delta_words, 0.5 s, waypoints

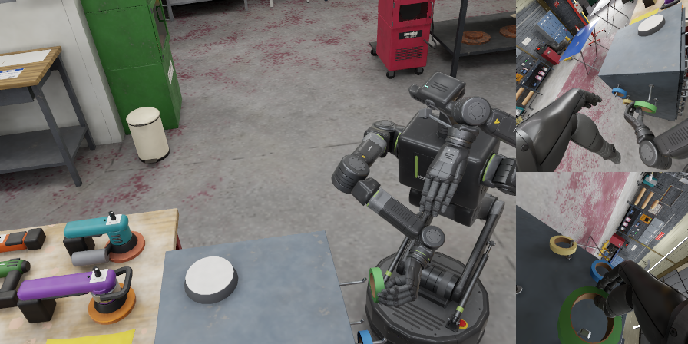R 231 1109 831, -95 28 -15, 20 18 -96, 5, tips 15 35 124, 22 55 126, 4 54 125, -12 48 122, -28 50 109. L 359 789 887, 0 100 0, 65 0 76, 96, tips 15 12 123, 21 -106 124, 4 -106 125, -13 -107 122, -28 -104 102. Camera 2000, -7 60 80, 99 11 0

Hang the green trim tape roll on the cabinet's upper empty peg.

R left 57 down 8 away 3 tipaway 0 close 5t502529487i497479490m501492496r500500500l500500500 L left 1 tipaway 0
